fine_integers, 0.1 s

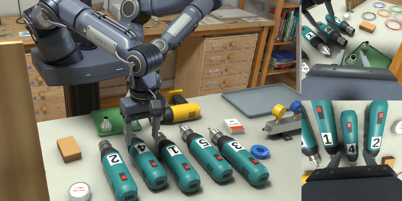R 665 -112 90, 0 0 -100, -12 -99 0, 69. L 497 -47 84, 43 -68 -60, -88 -47 -10, 45. Camera 1245 -460 574, -74 47 -48, 52 85 4
66507,-11248,8969,31332,-1833,-19,6865,49679,-4695,8410,21223,-13489,11331,4453

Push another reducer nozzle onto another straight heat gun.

66508,-11221,8971,31334,-1833,-25,6865,49350,-4897,8313,21570,-11654,11532,4454
